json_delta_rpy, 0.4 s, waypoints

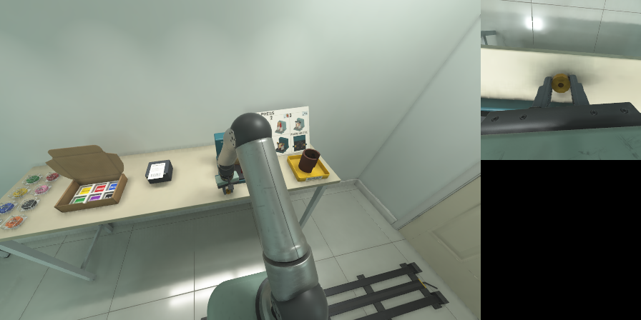R 549 93 14, 1 0 -100, -16 99 0, 28. Base. Head -11 43. Camera 14 134 742, 72 -14 -68, -20 -98 0

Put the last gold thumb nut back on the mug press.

{"arm": {"position": {"x": -10.4, "y": 0.2, "z": 30.2}, "rotation": {"roll": 0.0, "pitch": 0.0, "yaw": 9.2}, "grip": 0.01}, "base": {"forward": 0.0, "left": -0.1, "turn_left": 0.0}}
